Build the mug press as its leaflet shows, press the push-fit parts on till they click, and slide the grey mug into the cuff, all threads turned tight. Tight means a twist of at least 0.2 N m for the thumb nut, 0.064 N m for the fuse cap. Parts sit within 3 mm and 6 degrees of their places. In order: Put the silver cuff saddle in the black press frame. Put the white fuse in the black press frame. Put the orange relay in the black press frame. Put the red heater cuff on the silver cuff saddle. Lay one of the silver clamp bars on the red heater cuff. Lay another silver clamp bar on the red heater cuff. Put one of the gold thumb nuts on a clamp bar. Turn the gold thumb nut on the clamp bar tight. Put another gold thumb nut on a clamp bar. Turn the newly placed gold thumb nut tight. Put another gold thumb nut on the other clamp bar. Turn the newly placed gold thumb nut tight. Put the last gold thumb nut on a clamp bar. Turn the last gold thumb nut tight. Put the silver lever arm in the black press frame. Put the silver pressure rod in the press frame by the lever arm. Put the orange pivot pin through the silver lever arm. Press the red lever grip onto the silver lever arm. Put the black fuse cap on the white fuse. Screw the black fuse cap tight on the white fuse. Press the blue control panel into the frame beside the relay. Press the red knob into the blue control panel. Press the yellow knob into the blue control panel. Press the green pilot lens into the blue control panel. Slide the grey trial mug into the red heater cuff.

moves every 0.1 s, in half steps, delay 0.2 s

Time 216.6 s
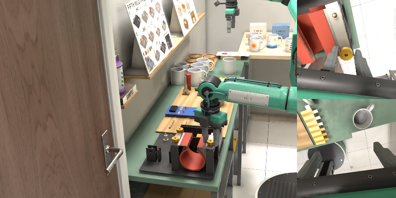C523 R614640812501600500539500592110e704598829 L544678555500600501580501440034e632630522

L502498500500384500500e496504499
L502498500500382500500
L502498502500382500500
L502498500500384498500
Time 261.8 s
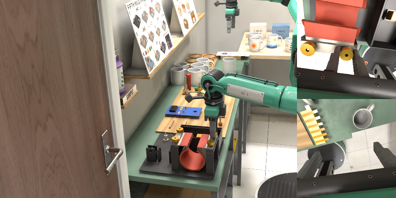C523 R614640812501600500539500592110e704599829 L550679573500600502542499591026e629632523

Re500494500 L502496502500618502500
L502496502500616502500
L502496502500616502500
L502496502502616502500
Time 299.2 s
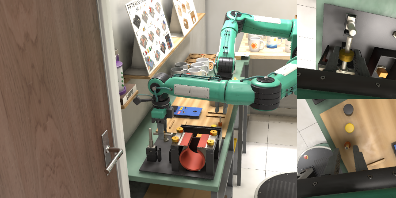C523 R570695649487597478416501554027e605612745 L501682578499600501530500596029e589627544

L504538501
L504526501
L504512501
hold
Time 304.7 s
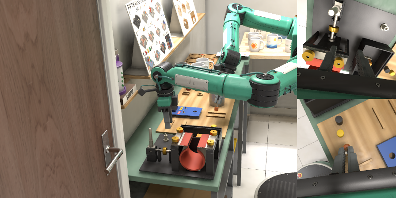C523 R567685657462583460419491558007e609605760 L509671590507600499517500599042e588625545

R491458543465504541500 L570488610500452464500e461490541
R491456545465504543500 L573494616502450464500e464498539
R493456545467504542500 L575496620506450463500e472502532
R495458543470504538500 L575494620508452467500e473504529
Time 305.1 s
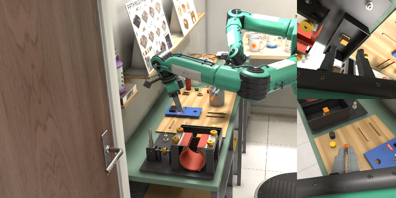C523 R566677666441557444424483563007e615616781 L522666610529596503487501599042e581621552

R496468533477504529500 L573494620509460471500e479504525
R496478521484504520500 L569496619509468477500e479508525
R499488510491502511500 L567496617508474483500e479502527
L564498615508478487500
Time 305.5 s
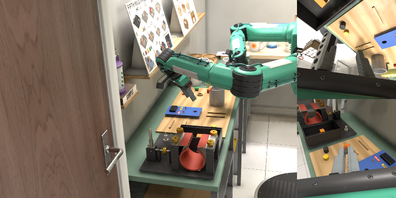C523 R565670673429531437430478568007e624640797 L537665635546587518458504591042e577622557

R502498502500500502500 L564496613507482489500
L559496604507484489500
L546498581507486491500
L529498553505490495500e488500518
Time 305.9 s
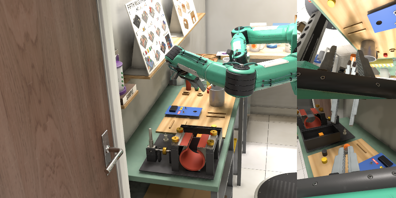C523 R564669674427527437431478569007e626645798 L550664658551582528446505584042e573622562

L515498526e493496511
L507498511
R502498500
hold
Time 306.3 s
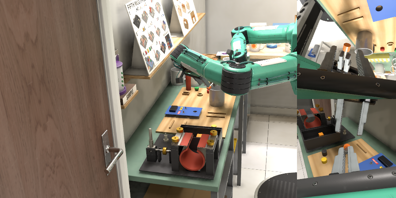C523 R564669674427527437431477569007e626645798 L555664667551579533441504581042e570622566

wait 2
L506502503
L509508505
L513516508
L518520512502500500500
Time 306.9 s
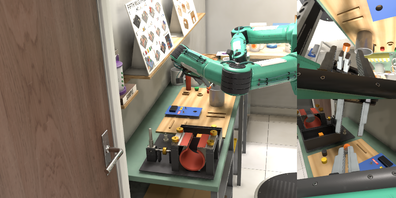C523 R564669674427527437431477569007e626645798 L555665667551579533441504581042e570622566

L520524514
L520524512
L517518508
L511510507
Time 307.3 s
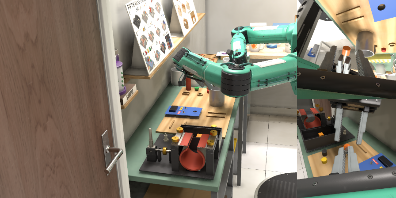C523 R564669674427527437431478569007e626645798 L558669669552579534441503581042e570624566

L506504503
hold
hold
L502496502500502500460
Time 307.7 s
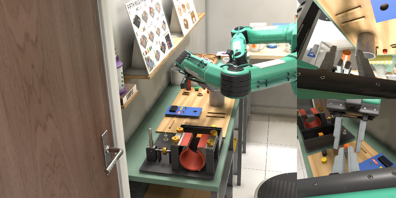C523 R564669674427527437431477569007e626645798 L560672670552579534441503581042e569625567

L502496502500502500460
L502498502500500500469
hold
hold
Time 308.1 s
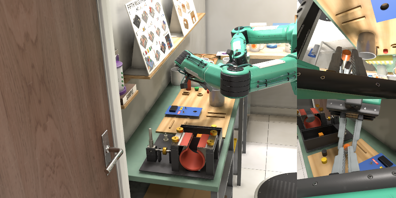C523 R564669674427527437431477569007e626645798 L560672670552579534442504581017e569625567

hold
R502498502500500500521
hold
hold
hold
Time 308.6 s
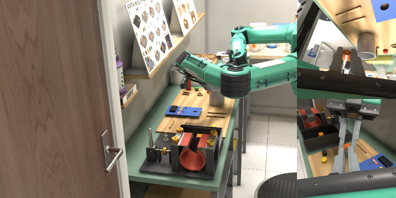C523 R564669674428527437431477569017e626645798 L560672670552578534442504581017e569625567

R507496505
R513494510
R525490521 L499496492
R535486538502500498500 L493496477498498502500
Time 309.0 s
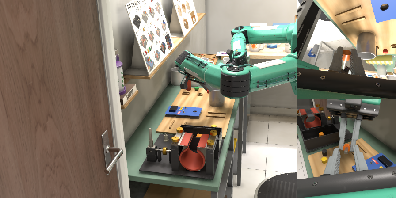C523 R565669675428528437431478569028e626645798 L560672670552578534442504581017e569625567

R545482559509498491500e541436551 L482492452499496504500
R550480581516498484500 L468488421499494504500
R552480596521498477500e572352564 L458486400499492506500e543498442
R553482606525496473500e589330554 L454488391499492506500e546496444
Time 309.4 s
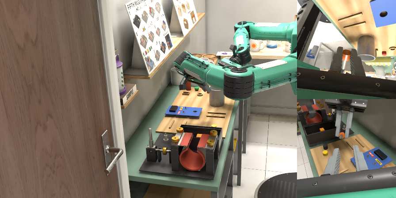C523 R572666684429533438430478568028e632639805 L557671664550580534440503580017e572625563

R552482611525496473500e602342542 L457488392499494506500
R550482611525496473500e609368533 L455486393497494506500
R550482609527496473500e608370513 L453488397497492506500
R547480603525498473500e603388505 L450490401495488509500
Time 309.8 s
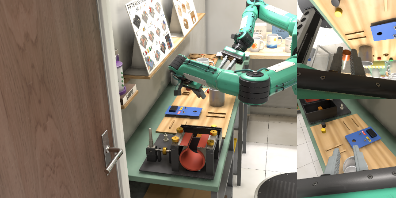C523 R582662705438555443425480563028e650609817 L547669641545582537436501577017e582625551

R545478601525498475500e597444516 L446494402495486511500
R549478607525498473500 L437496401494484515500
R554478612527496473500 L429498400492480517500
R557478616529494472500e579508523 L427500398490476519500
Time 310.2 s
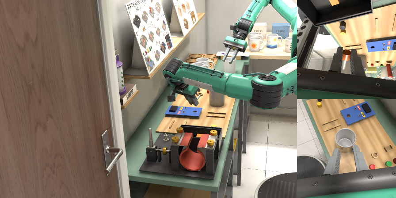C523 R592658726451574453420483558028e672590821 L536668620536585538429498571017e589626543

R555478616529494470500e568506516 L425502394490476519500
R557476616529496470500e562504511 L424500392490476519500
R555474620531496472500e555504507 L422500393488476520500
R555474622531496472500e549500504 L423500395488476520500
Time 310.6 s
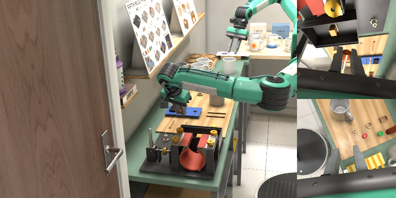C523 R603654750468589467416489553028e690592826 L520668598519591538419492559017e594626540

R557474622531496472500e540500501 L423500397486476518500
R557474620531498472500e534500500 L425502396486476518500
R552474613529498474500e528498499 L428508404486478516500
R541480588522498479500 L434532425488480514500
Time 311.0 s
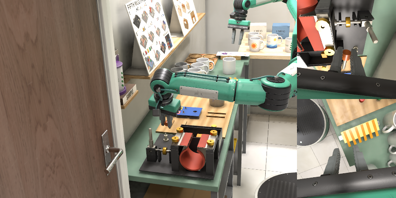C523 R614649774487598486413495548028e701593828 L504668576502595532412486545017e594626539

R527486559516498486500 L442560455489484511500
R514494533 L451590482491488509500
R506496513 L456606503493490509500
R502498504502500498500 L468602516495492507500e473520523
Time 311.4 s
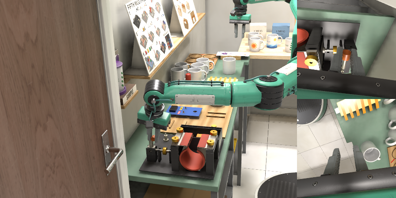C523 R621645790499600499412500547028e707594828 L491677562490596525408482534017e590627543

L476584521497494504500e476514521
L489550522497496504500
L498522520
hold
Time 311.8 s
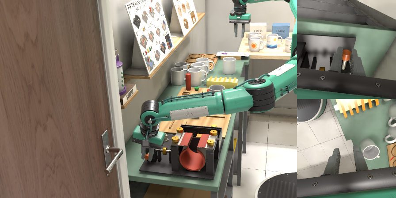C523 R621645790501600500412500547028e707593828 L484697564486597521407480530017e585630547

hold
L502498502
hold
hold
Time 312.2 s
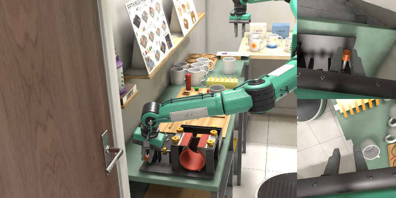C523 R622645790501600500412500547028e707594828 L484698566484597520407479530017e585631547

hold
L502496504
L503496508
L503496510
L503496508
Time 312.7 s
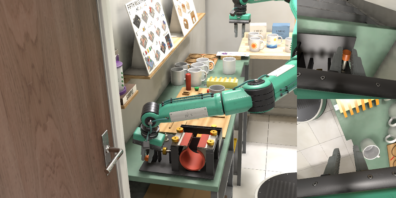C523 R622645790501600500412500547028e707594828 L484699567485597520407479530017e585631547

L505496507
L505496507
L505496509
L505496511
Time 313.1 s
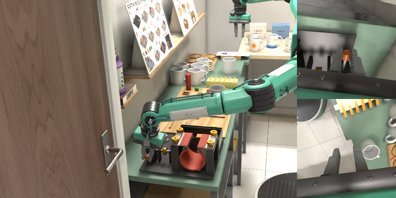C523 R622645790501600500412500547028e707594828 L484698568485597520407479530017e585631547

hold
hold
hold
L506498513502500500500
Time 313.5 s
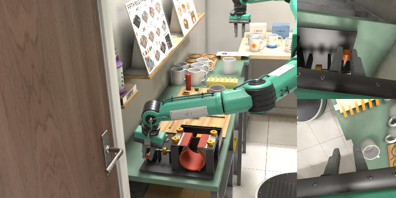C523 R622645791501600500412500547028e707594828 L485698570485597520407479530017e585631547

L511498523
L511498521
L505498511
L505498507
L505498509
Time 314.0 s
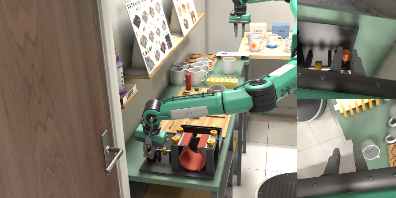C523 R622645790501600500412500547028e707594828 L486699573485597521407479530017e586631546

hold
hold
hold
L503496506
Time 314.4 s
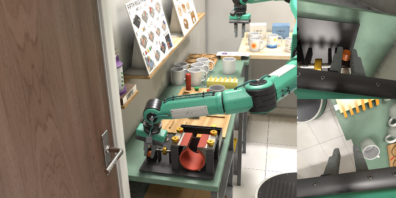C523 R622645790501600500412500547028e707594828 L487699575485597521407479529017e586631546

L505496509
L505496511
L505496507
hold
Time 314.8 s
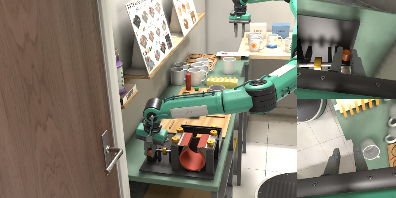C523 R621645790501600500412500547028e707594828 L487699576485597521407479530017e586631546

L502496502
hold
hold
L502496502500500502512
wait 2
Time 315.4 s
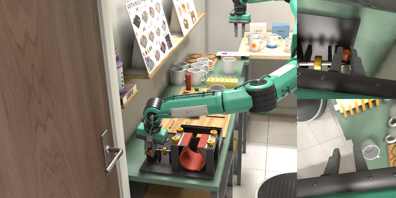C523 R622645790501600500412500547028e707594828 L487698576485597521407479530017e586631546

hold
L504492498
L503484494
L505470489
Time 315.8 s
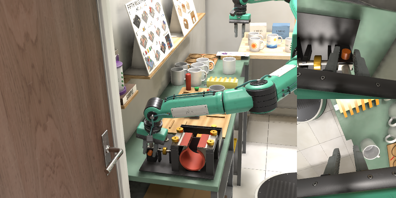C523 R622645791501600500412500547028e707594828 L487698577484596521407478530029e586631546

L504456485
L510440485500502500528
L518428486500504500500
L529410488498506500500
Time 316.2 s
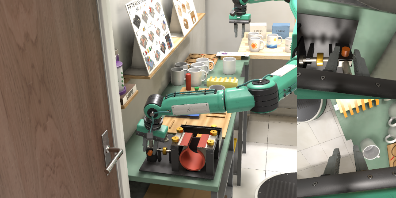C523 R622645790501600500412500547028e707594828 L487693574484596521407478529029e588630545

L537394489496508499500e520476485
L541392503496510499500e517476488
L543410525496512500500e513480490
L544440559494518501500e507490495
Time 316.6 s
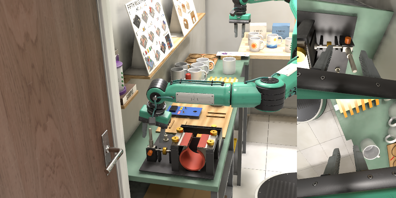C523 R622645790501600500412500547028e707594828 L492676571485597521408479533057e592627541

L543468591492522501500e493496505
L542488614492524499500e482494514
L543498622492524501500e476490519
L544498626492526501500e473486524
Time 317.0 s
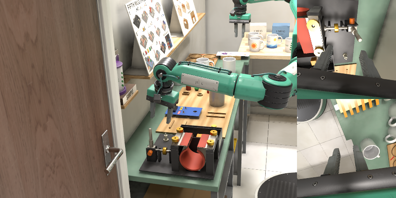C523 R622645790501600501412500547028e707594828 L501662582486597518413480545057e594624539

R504498500 L543498624492526501500
L541496624492526501500
L541498622492524503500
L541498622492524503500
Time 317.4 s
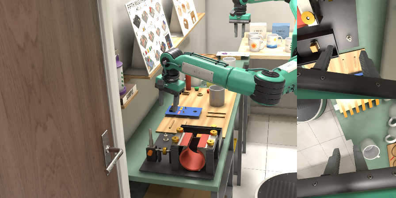C523 R622645790501600500412500547028e707594828 L510662607489598514423482561057e589622544

L541498624492526503500e450480554
L541498624493526505500e447474565
L541498624493526505500e448478569
L541500622495524505500e447480579
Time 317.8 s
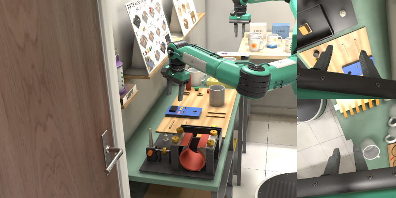C523 R622645790501600500412500547028e707594828 L518662633489599509435485575057e580619554

L541498620495524505500e448478587
L541498620493526505500e451478593
L541496622495526505500e454482598
L539498622495524507500e458484604
